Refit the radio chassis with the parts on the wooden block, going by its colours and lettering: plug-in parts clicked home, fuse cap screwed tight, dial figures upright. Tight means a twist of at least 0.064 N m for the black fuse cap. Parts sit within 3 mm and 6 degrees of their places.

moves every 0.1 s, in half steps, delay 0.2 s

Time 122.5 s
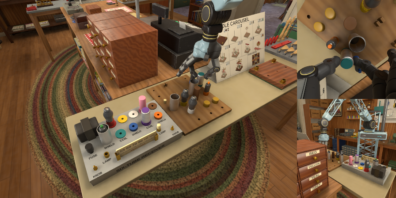C542 R561604412500600500407500536027t500474674i530604672m500524677r470605672e582455332

R469424477498512500500i500495502r500497502
R457452467498518498500i500495502r500496502
R445474458500522498500i500496502r500498501
R433488446500526500500
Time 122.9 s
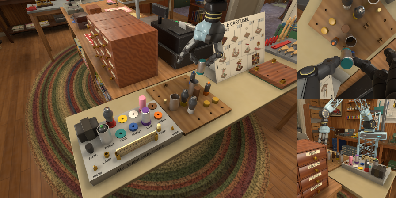C542 R557589409500600500409499542027t500474674i530598675m500524677r470602674e581447321

R421492438500530500500r500499500
R418496434500534500500
R411494431500534500500
R413494429500534500500r500497501
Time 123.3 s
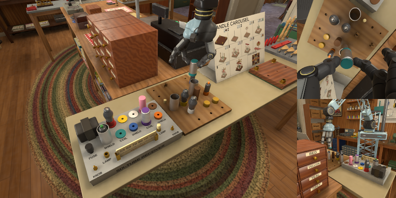C542 R543587398500600501419500559027t500474674i530595676m500524677r470599675e573443313

R411492431500534500500
R411492429500536502500r500497501
R411492429500536502500
R413494429500534500500
